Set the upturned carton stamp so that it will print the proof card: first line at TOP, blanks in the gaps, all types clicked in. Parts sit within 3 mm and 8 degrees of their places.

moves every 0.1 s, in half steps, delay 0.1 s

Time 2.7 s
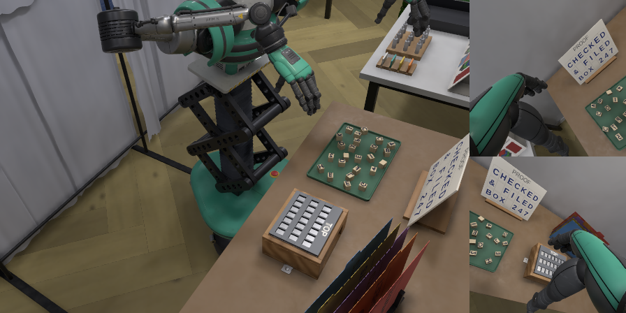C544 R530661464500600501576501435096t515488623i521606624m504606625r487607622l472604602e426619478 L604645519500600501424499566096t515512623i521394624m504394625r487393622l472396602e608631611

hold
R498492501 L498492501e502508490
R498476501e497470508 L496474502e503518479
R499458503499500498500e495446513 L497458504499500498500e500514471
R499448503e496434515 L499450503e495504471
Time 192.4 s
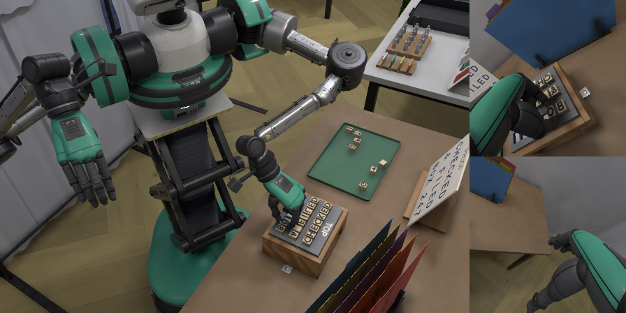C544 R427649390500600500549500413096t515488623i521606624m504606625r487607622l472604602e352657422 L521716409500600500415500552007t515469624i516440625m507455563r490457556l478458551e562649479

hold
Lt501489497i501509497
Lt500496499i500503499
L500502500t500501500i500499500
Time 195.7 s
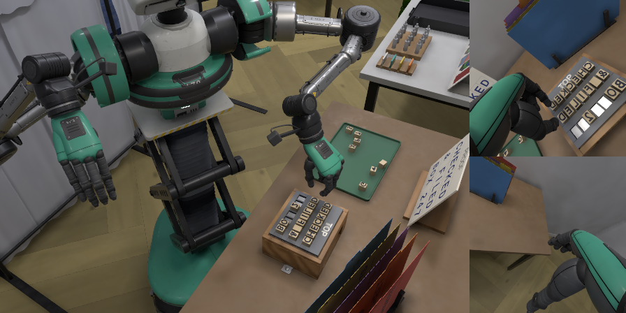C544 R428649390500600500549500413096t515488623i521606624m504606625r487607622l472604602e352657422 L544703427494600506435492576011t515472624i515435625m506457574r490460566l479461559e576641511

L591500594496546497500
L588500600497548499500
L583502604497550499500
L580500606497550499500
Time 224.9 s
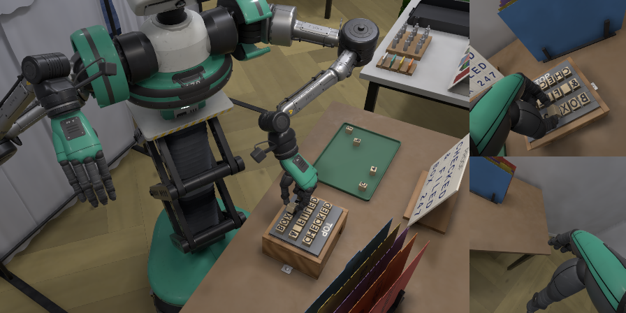C544 R427649390500600500549500413096t515488623i521606624m504606625r487607622l472604602e352657422 L526710418482598493416488553006t516468624i516438625m507455562r490458556l478458551e572643496

L504502505496504500500
L502510504
L501516502
L500518500
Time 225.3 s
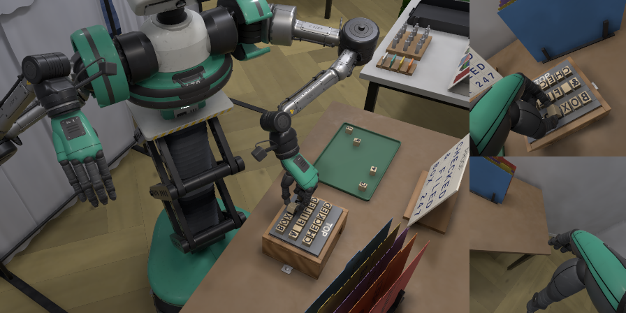C544 R427649390500600500549500413096t515488623i521606624m504606625r487607622l472604602e352657422 L527711419482598492417489554006t516468624i516438625m507455562r490458556l478458551e572643498

L500516500
L501510502
L503506501
L504504500499500498500
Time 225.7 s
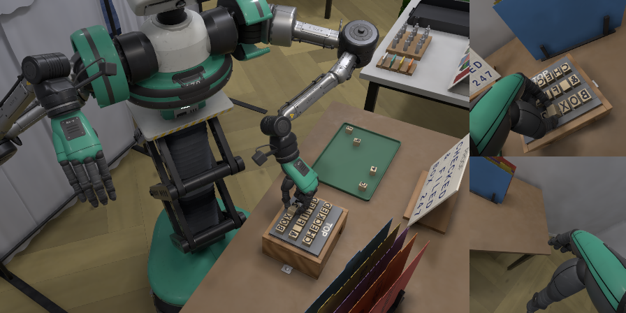C544 R427649390500600500549500413096t515488623i521606624m504606625r487607622l472604602e352657422 L527714419482598492417489554006t516468624i516438625m507455562r490458556l478458551e572645497

L504504500502500495500
L500504500505500487500
L496504497508500479500e485492459
L494504496509500478500
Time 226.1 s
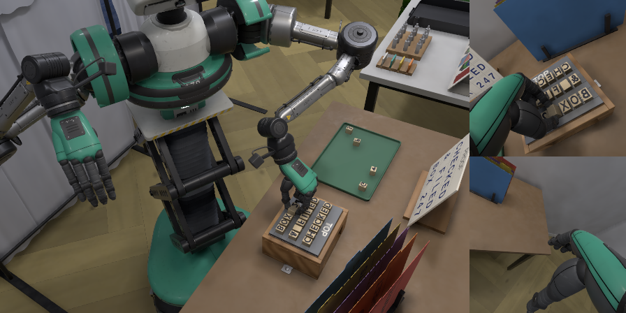C544 R427649390500600500549500413096t515488623i521606624m504606625r487607622l472604602e352657422 L527715419489599493416494554006t516469624i516439625m507455562r490458556l478458551e572645496

L494504496508500480500
L495504498505500487500
hold
hold
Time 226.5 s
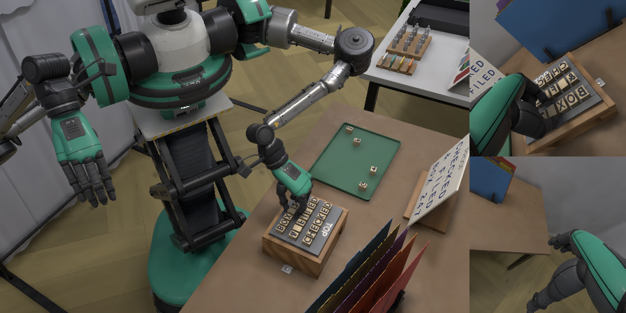C544 R427649390500600500549500413096t515488623i521606624m504606625r487607622l472604602e352657422 L526716419501600498416502554006t516469624i516439625m507455562r490458556l478458551e568644487

Lt501489497i501509497r500499500
L500502500t500496499i500503499
Lt500501500i500499500r500501500
Li500499500r500501500
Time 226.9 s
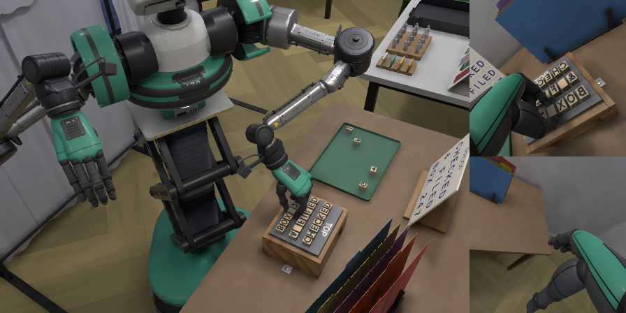C544 R427649390500600500549500413096t515488623i521606624m504606625r487607622l472604602e352657422 L526716419501600498416502554007t516469624i515438625m507455562r490457556l478458551e568644487

L499502503t500502500i500498500
L499498503t500502500i500497500
L498490501t500504500i500496500
L500482500501500502500t500503500i500496500
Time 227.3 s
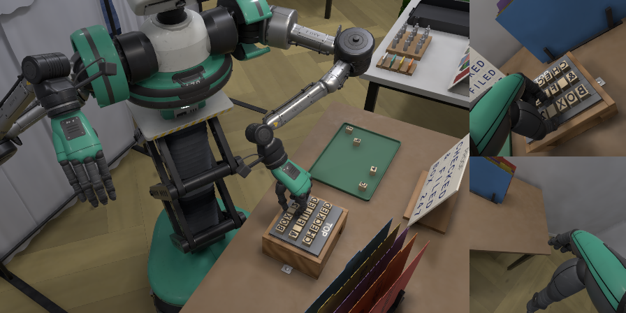C544 R427649390500600500549500413096t515488623i521606624m504606625r487607622l472604602e352657422 L526715419501600498416502554011t516472624i516436625m507455562r490458556l478458551e568644487

L498478501505498506500m500501502r500500501l500501501
L496478502511496513500m500501506r500502503
L488486508511496513500t499500500r500501506l500501504
L480496514510498511500i499499500m500500506r500501504
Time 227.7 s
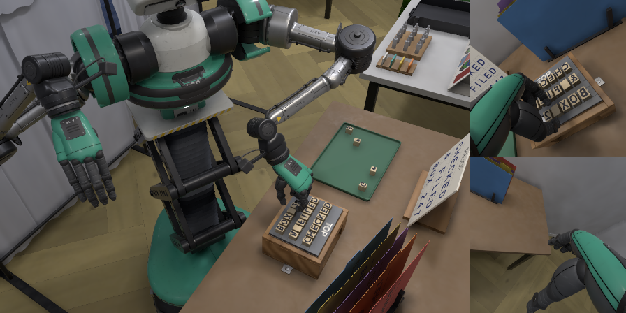C544 R427649390500600500549500413096t515488623i521606624m504606625r487607622l472604602e352657422 L525711419495600503415494553014t516474624i516433625m507456566r490460558l478459552e568643488

L483506510m499500506r500500503l501501506
L493514503m499500505r500500502
L500518500m500500503r500500502l501501504
L500522500i500500501m500500502r500500502
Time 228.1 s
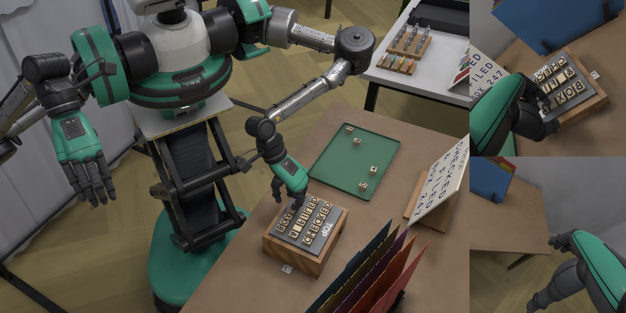C544 R427649390500600500549500413096t515488623i521606624m504606625r487607622l472604602e352657422 L523712421492600505415490552014t515474624i515433624m506457573r490460563l479461558e568644488

L499522503r500500502
Li500498502r500500502
Li500497502
Li500496502
Lt500501500i500493502
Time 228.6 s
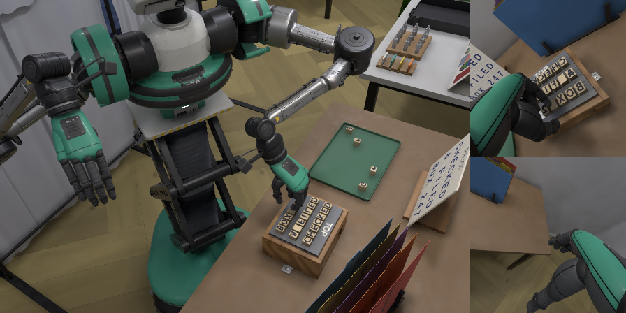C544 R427649390500600500549500413096t515488623i521606624m504606625r487607622l472604602e352657422 L523712421493600504415492552013t515474624i515435625m506457574r490460565l479461559e568644488

L496514502e499498498
L497504504i500492501e504494503
L504480505504504503500i500492501e508486512
L517456512501508502500i500493501e517476532
L552452535500522500500i500499500e534472581
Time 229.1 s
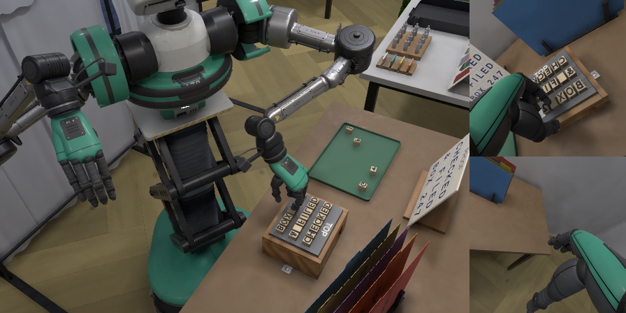C544 R427649390500600500549500413096t515488623i521606624m504606625r487607622l472604602e352657422 L523711422492599506416490553017t515475624i515429626m506457574r490460566l479461559e568643488

L584468560499538498500i500503499e546478638
L604484574496548497500i500504499e536490678
L608496577496554497500e515498693
L607500575496556497500
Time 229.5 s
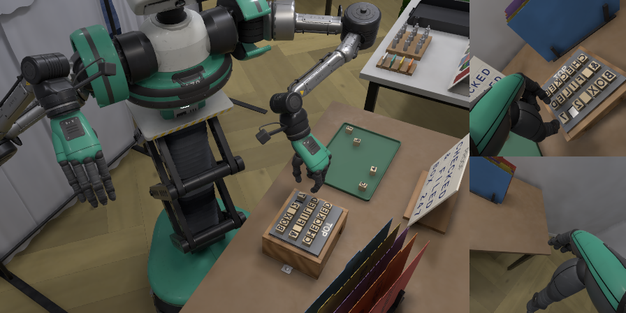C544 R427649390500600500549500413096t515488623i521606624m504606625r487607622l472604602e352657422 L538704432494600506431491571017t515475624i515429626m506457574r490460566l479461559e576638514

L606502573496558497500
L603500571496558497500
L599502568496556497500
L598506566496552497500
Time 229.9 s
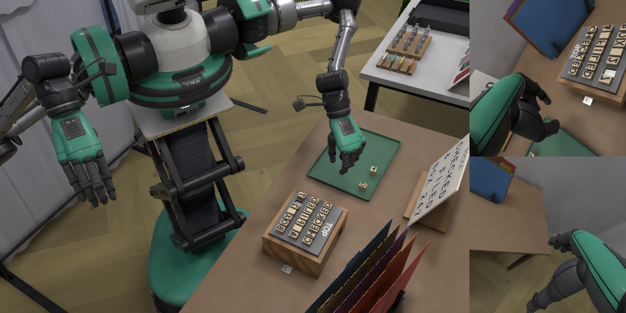C544 R427649390500600500549500413096t515488623i521606624m504606625r487607622l472604602e352657422 L561704448498600506466494594017t515475624i516430625m506457574r490460566l479461559e570639551

L598512566496552497500e465506557
L595524563496552500500e478508533
L591544561496554500500e494508505
L578566551496550500500e509504482
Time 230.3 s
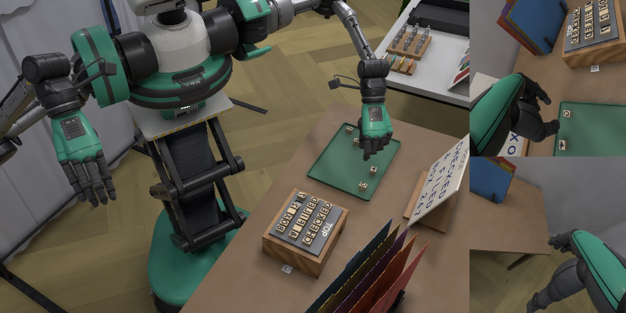C544 R427649390500600500549500413096t515488623i521606624m504606625r487607622l472604602e352657422 L581707462500600503503497600017t515475624i516430625m506457574r490460566l479461559e563640564

L550582534497544499500e521504465
L523578516497534499500
L507562505500522500500
L501540502500512500500
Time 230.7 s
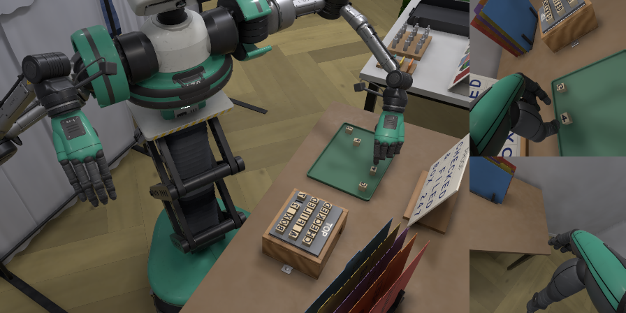C544 R427649390500600500549500413096t515488623i521606624m504606625r487607622l472604602e352657422 L593722470500600500534500594017t515475624i516430625m506457574r490460566l479461559e566641559

L500522500
L500510500499502498500
hold
L497500499
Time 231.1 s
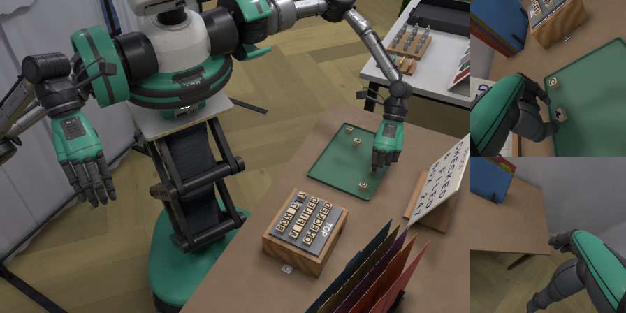C544 R427649390500600500549500413096t515488623i521606624m504606625r487607622l472604602e352657422 L593728470500600500539500592017t515475624i516430625m506457574r490460566l479461559e568642555

hold
hold
L501508502501504502500
L501516502501506502500
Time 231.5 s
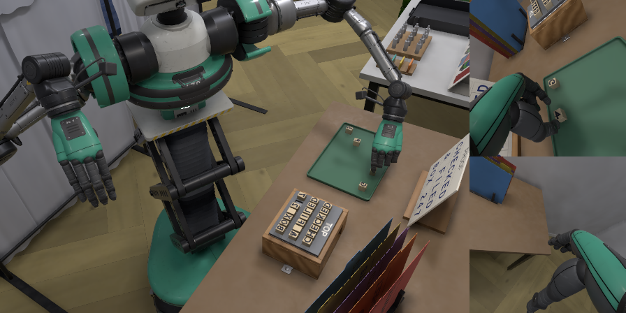C544 R427649390500600500549500413096t515488623i521606624m504606625r487607622l472604602e352657422 L593728470501600500539500592017t515475624i516430625m506457574r490460566l479461559e568642555

L500520500
L500522500500502500500t500498500i500503500
L500518500t500495500i500508500
L500514500i500505500
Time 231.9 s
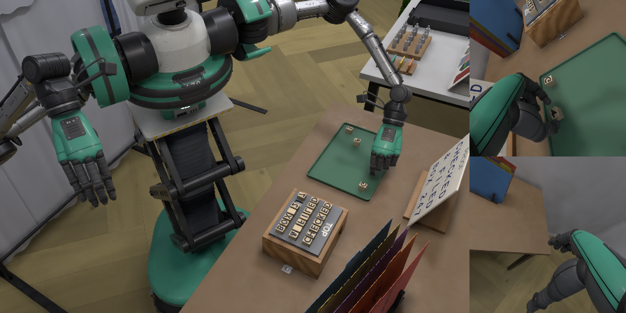C544 R427649390500600500549500413096t515488623i521606624m504606625r487607622l472604602e352657422 L593732470500600500542500591016t515475624i516431626m506457574r490460566l479461559e570642552

Lt500496500i500506500
Lt500496500i500504500
Lt500496500
L500500500t500498499i500504499
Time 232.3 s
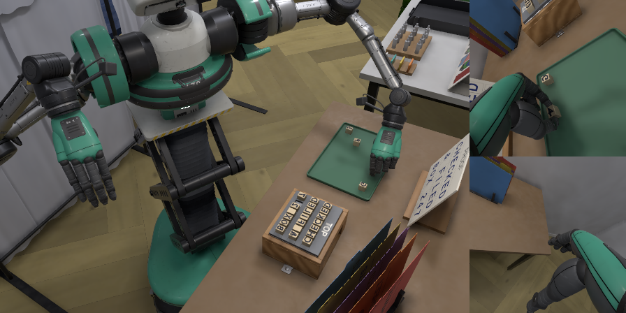C544 R427649390500600500549500413096t515488623i521606624m504606625r487607622l472604602e352657422 L593734470500600500542500591008t515470625i516437626m506457574r490460566l479461559e570642551

Lt500493498i501509497m500500498r500500499l500500499
Lt501488496i502514495m500500497r500500497l500500497
L500498500t501486496m500500497l501500497
L500492500m500500497r500500497
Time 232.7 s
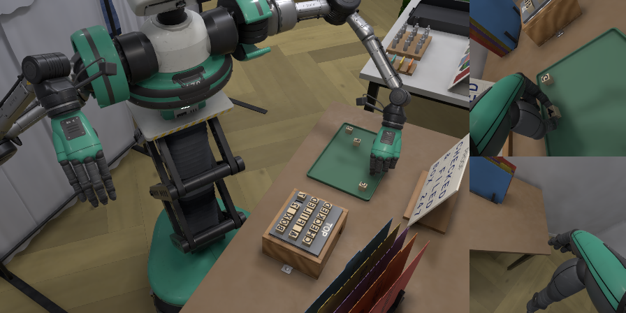C544 R427649390500600500549500413096t515488623i521606624m504606625r487607622l472604602e352657422 L593734470500600500542500591006t515469624i516440625m506456572r490460564l479461558e570642551

L500482500m500500497r500500497l501499497
L498456501501492502500i502513496m500500497
L495426498501482502500m500500497r500500497l500500498
L483398488504466503500m500500497r500499497l500500498
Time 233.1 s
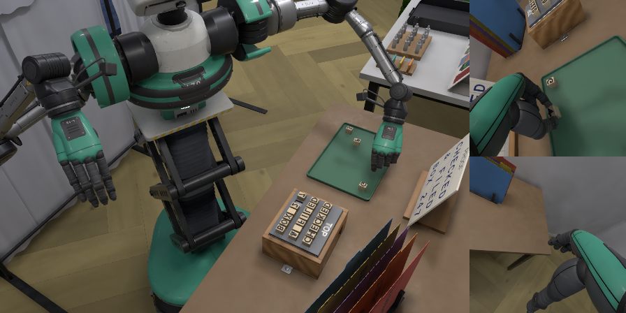C544 R427649390500600500549500413096t515488623i521606624m504606625r487607622l472604602e352657422 L593728470499600500538500592006t515469624i516440625m506456568r490460560l479460554e569642554

L466384476506454504500e468498549
L441404460507446505500m500500497r499499498l500499498e475500536
L420432445505442506500e492500511
L409460435503440507500
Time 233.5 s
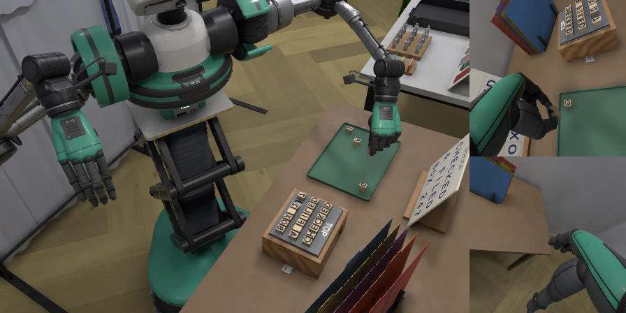C544 R427649390500600500549500413096t515488623i521606624m504606625r487607622l472604602e352657422 L583707464496600503506497600006t515469624i516440625m506456565r490459557l479460552e563641563

L406478434503442507500m500499498r500499499l500499499
L404488435502442508500
L404494433502440508500
L402496429502438508500r500498499
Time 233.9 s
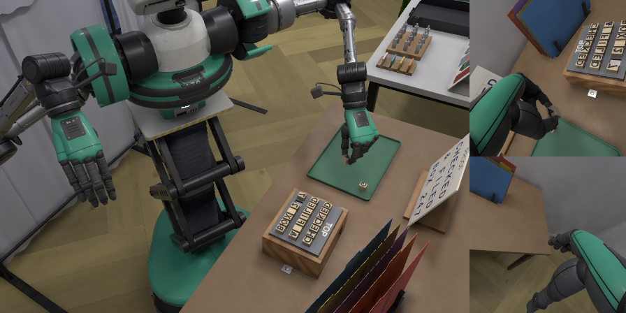C544 R427649390500600500549500413096t515488623i521606624m504606625r487607622l472604602e352657422 L563702450490599503464494593007t515469624i516440625m506455563r490458556l478459551e567640557

L396498426500438509500
L393500425500440509500
L401506432499446507500e513494334
L418516444498456505500e494498352
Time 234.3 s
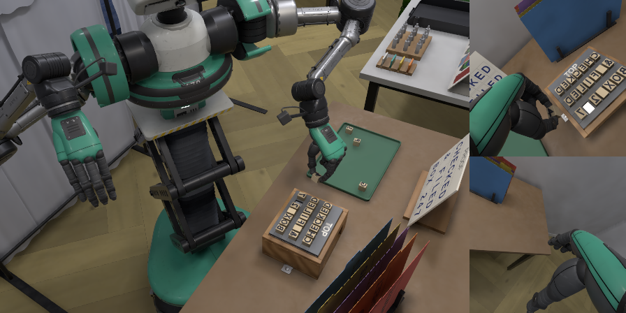C544 R427649390500600500549500413096t515488623i521606624m504606625r487607622l472604602e352657422 L541702434484599498429490569007t515469624i516440625m506455563r490457556l478459551e576639529

L448530465498468505500
L475536485499480503500
L495530498499490503500
L501514502
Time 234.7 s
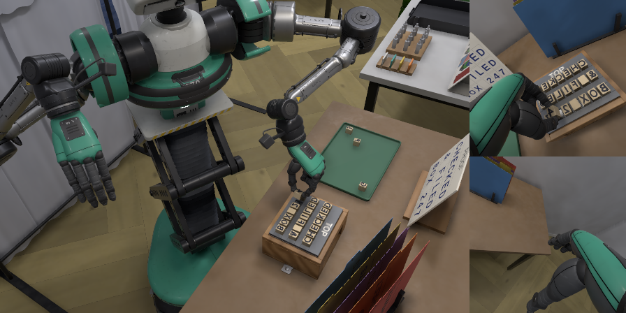C544 R427649390500600500549500413096t515488623i521606624m504606625r487607622l472604602e352657422 L531708427483598494416489553007t515469624i516440625m506455563r490457556l478459551e575640507

L501506502
hold
hold
hold
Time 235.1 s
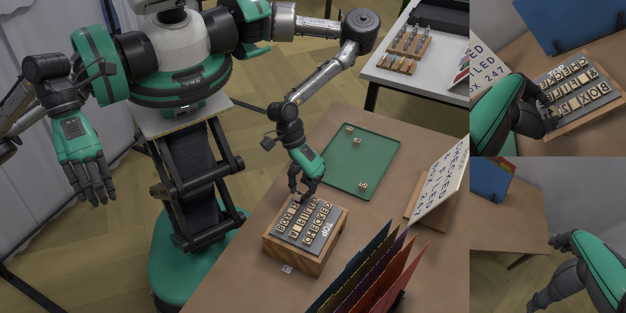C544 R427649390500600500549500413096t515488623i521606624m504606625r487607622l472604602e352657422 L532710427482598493416488553007t515469624i516440625m506455563r490457556l478459551e575641507

L502508499498498501500
L503516501499496503500
L503518501
L500514500
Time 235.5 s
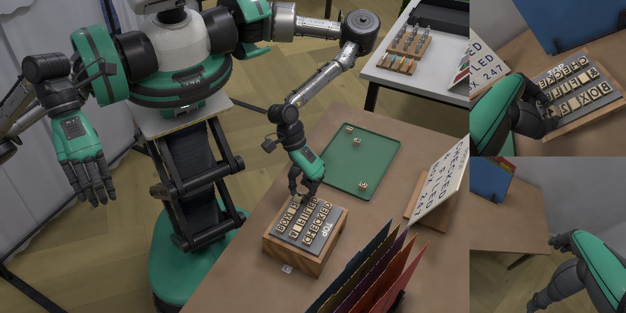C544 R427649390500600500549500413096t515488623i521606624m504606625r487607622l472604602e352657422 L532712427481598493415488551007t515469624i515440625m506455563r490457556l478459551e575642507

L500510500
L503506501
L505504502499500498500
L504502500502500495500
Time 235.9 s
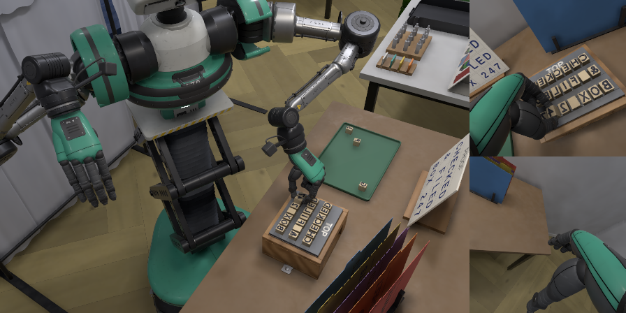C544 R427649390500600500549500413096t515488623i521606624m504606625r487607622l472604602e352657422 L532714427481598493415488551007t515469624i515440625m506455563r490457556l478459551e575643507

L499502498505500487500
L494502496508500479500
L492504497508500476500e486496447
L492504497508500479500
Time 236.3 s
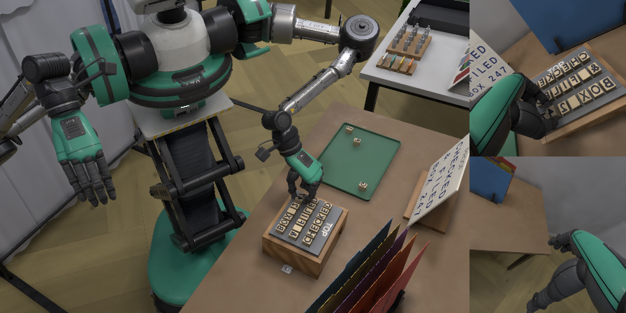C544 R427649390500600500549500413096t515488623i521606624m504606625r487607622l472604602e352657422 L532715427492600496414495551007t515469624i516440625m506455563r490457556l478459551e574643502

L495502498
L497500499
hold
hold
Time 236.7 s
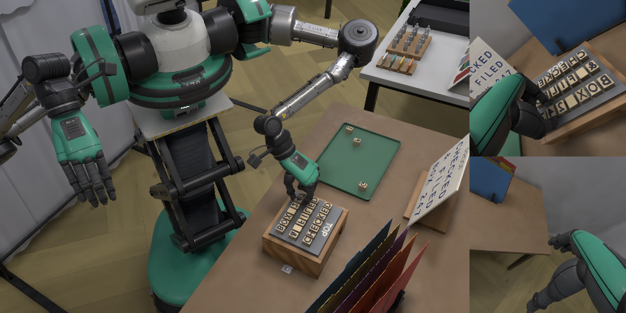C544 R427649390500600500549500413096t515488623i521606624m504606625r487607622l472604602e352657422 L532715427499600499414500551007t515469624i515440625m506455563r490457556l478459551e572643495

Lt501489497i501509497
L500502500t500496499i500503499
Lt500501500i500499500
L498502501t500502500i500499500
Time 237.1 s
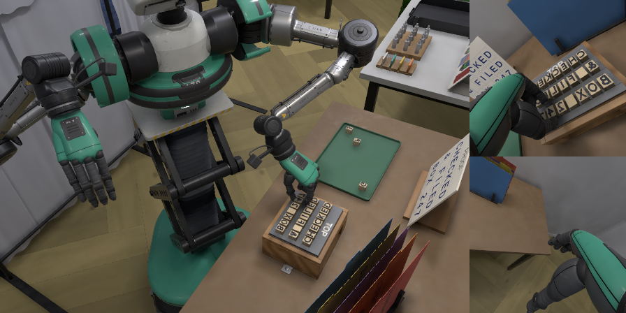C544 R427649390500600500549500413096t515488623i521606624m504606625r487607622l472604602e352657422 L532715427499600499414500551008t515470624i515439626m506455563r490457556l478459551e572643495

L498500501t500502500i500498500
L498496501t500502500i499498500
L498488501t500504500i499494500m500500502r500501501l500501501
L498482501t501502500i500494500r500501502l501502503
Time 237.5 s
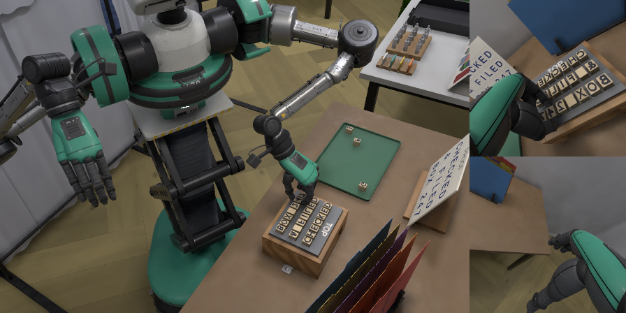C544 R427649390500600500549500413096t515488623i521606624m504606625r487607622l472604602e352657422 L531715427499600499414500551012t515473624i515436626m506455563r490457556l478459551e572643495

L499478503504502505500t500501500i500496500m500501507r500502506l501502505
L497478504509502509500i500499500m500501504r500501504
L487486511510502511500m500501507r500501507
L479496517509502509500m500500505r500501505l500500502
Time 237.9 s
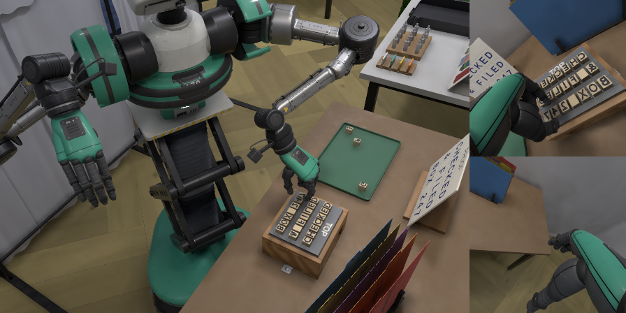C544 R427649390500600500549500413096t515488623i521606624m504606625r487607622l472604602e352657422 L530711428495600503415494552015t515474624i515431626m507456568r490459561l479461556e572641496

L484506512505502506500m500500505r500501503
L494514505r500500502l500500502
L500518500l500500502
L501522502
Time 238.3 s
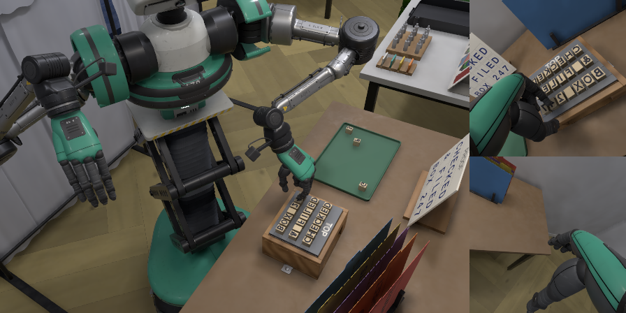C544 R427649390500600500549500413096t515488623i521606624m504606625r487607622l472604602e352657422 L528712430492599506415490552015t515474624i515433625m507457574r490460566l479461558e572642497

L499520503e498502496
hold
Li500497501
hold
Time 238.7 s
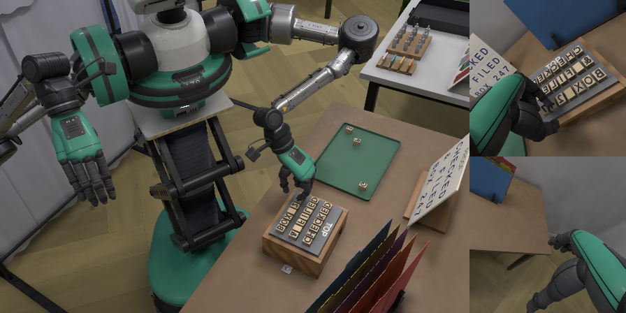C544 R427649390500600500549500413096t515488623i521606624m504606625r487607622l472604602e353657422 L528712430493600504415491552014t515474624i515435624m507457574r490459566l478461559e572642497

Li500496502
L497512504i500495502
L497502504
L499474503i500495501
L500440500500500500500t500502500i500493501
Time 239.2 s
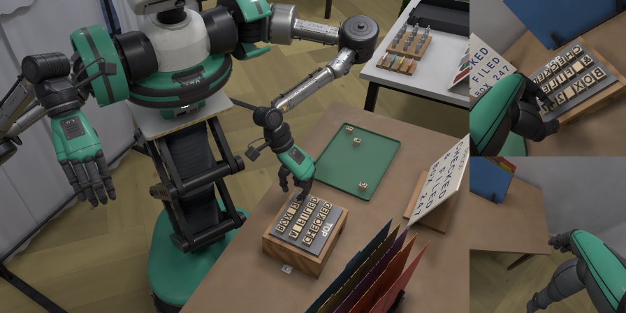C544 R427649390500600500549500413096t515488623i521606624m504606625r487607622l472604602e352657422 L528711430492600506415490552015t515474624i515432626m507457574r490459566l478461559e572641497

L506400495496500495500t500508500i500492500e501454506
L515378490496500491500t500513500i500489499
L533386477495500489500t501517500i500487499
L548410466496500491500t500518500i500485499
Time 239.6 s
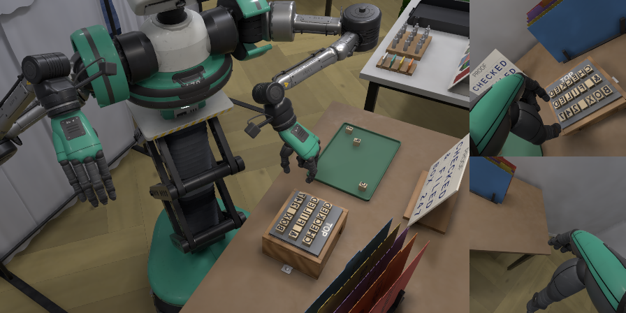C544 R427649390500600500549500413096t515488623i521606624m504606625r487607622l472604602e352657422 L530690428496600503415495553030t515484625i515421626m507457574r490459566l478461559e573634498

L550446465497500495500t500518500i500484500
L540478472496500497500t500516500i500487500
L522500485t500514498i500488498
L506506495499500498500i500492498
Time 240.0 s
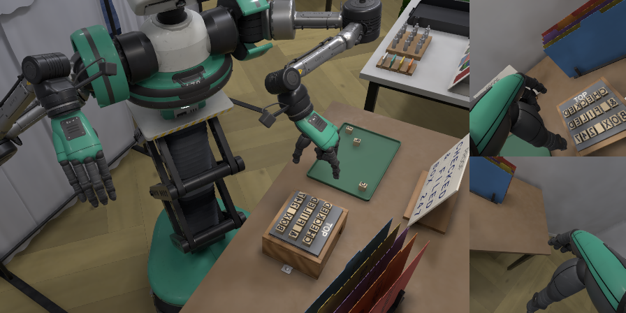C544 R427649390500600500549500413096t515488623i521606624m504606625r487607622l472604602e352657422 L539681422499600500415500553062t515506624i515401625m507457574r490459566l478461559e573630501

hold
L500502500
hold
hold
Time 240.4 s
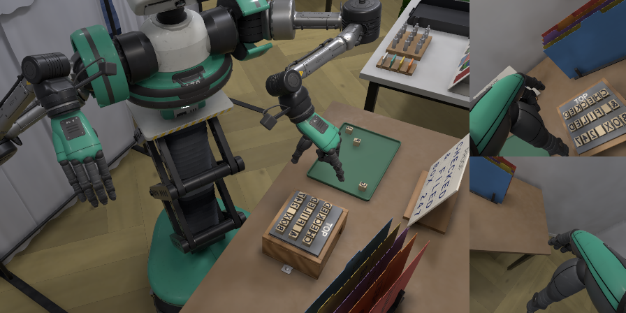C544 R427649390500600500549500413096t515488623i521606624m504606625r487607622l472604602e352657422 L540681421500600500415500553072t515512623i515394623m507457574r490459566l478461559e573630501

hold
hold
hold
hold
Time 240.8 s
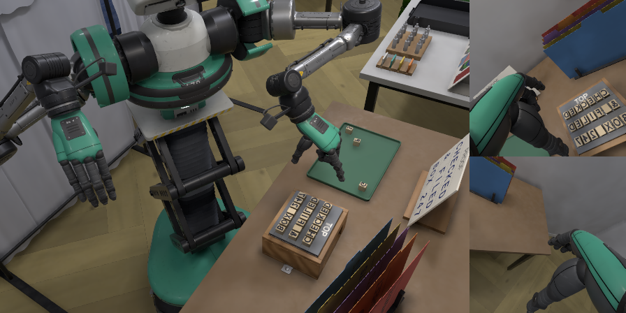C544 R427649390500600500549500413096t515488623i521606624m504606625r487607622l472604602e352657422 L540682421500600500415500553072t515512623i515394623m507457574r490459566l478461559e573630501

hold
